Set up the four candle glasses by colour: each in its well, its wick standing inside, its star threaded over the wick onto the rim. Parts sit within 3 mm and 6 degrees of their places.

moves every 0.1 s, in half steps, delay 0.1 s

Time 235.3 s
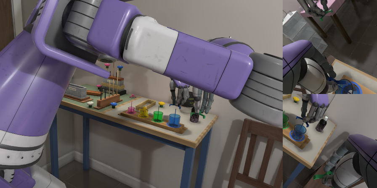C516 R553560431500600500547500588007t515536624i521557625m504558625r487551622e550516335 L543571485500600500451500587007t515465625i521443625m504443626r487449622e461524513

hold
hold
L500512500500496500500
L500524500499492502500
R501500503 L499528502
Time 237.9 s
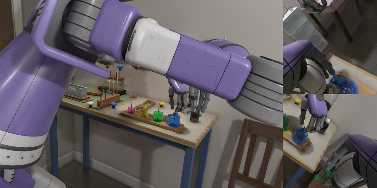C516 R550561437500600500547500588007t515536624i521557625m504558625r487551622e552518341 L543576485500600500448500586023t515472625i521435625m504434625r487436622e460526513

R474512561 L481486540500472500500
R473512563 L474504552500464500500
R474512561501502498500 L475508555500462500500
R471512562 L475508555500460500500
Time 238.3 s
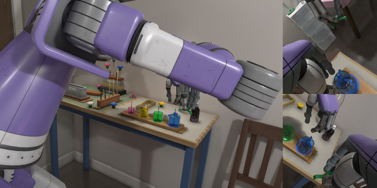C516 R545563450500600499548501588007t515536624i521557625m504558625r487551622e553522355 L540571492500600500434500575023t515472624i521434626m504434625r487433622e453523516

R472512560 L475508555500460500500e448484514
R473514563500502500500 L473508554500460500500
R473514563 L474508557500462500500
R474512561 L474508552500462500500
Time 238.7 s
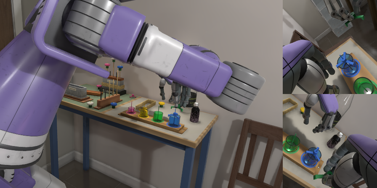C516 R539566463500600500549500587007t515536624i521557625m504558625r487551622e551524370 L534573503500600500416500554023t515472624i521434626m504434625r487433622e442521519

R474512561 L475506555500460500500
R473512563502502501500 L475506555500460500500
R471512562 L474508557500460500500
R474512561 L473508554502462501500
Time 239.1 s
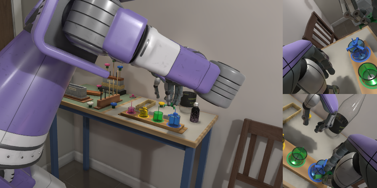C516 R533569477500600500550500587007t515536624i521557625m504558625r487551622e546526386 L529574516500600499403500525023t515472624i521434626m504434625r487433622e432518520

R474512561501502498500 L474508552502462501500
R473512563 L475508555501462498500
R472512560 L475508555500460500500
R478510550 L475508555500460500500
